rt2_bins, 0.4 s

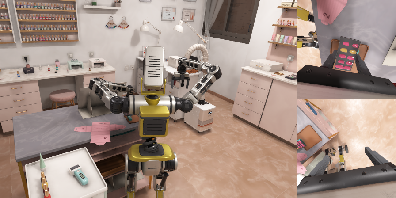R 378 -272 317, 0 0 -100, 0 -100 0, 110. L 403 124 72, 0 -1 -100, 96 28 0, 55. Base. Camera -1159 191 898, 91 -13 -41, -11 -99 6

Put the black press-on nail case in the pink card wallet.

0 128 128 128 128 128 128 0 91 190 127 128 128 114 141 128 128 128
